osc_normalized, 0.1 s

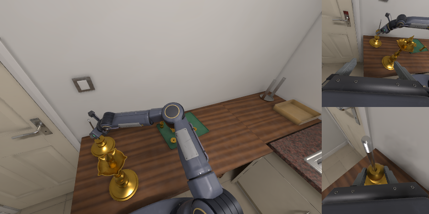R 612 194 987, 43 53 -73, 77 -63 0, 50. L 185 314 1167, 78 -21 -59, -18 -98 11, 110. Base. Head -19 41. Camera 52 -26 1598, 71 -24 -66, -32 -95 0

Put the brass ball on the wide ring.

[0.001, 0.001, -0.065, 0.000, 0.000, 0.000, 0.28, 0.000, 0.000, 0.000, 0.000, 0.000, 0.000, -1.00, 0.000, 0.000, 0.000, 0.000, 0.000]
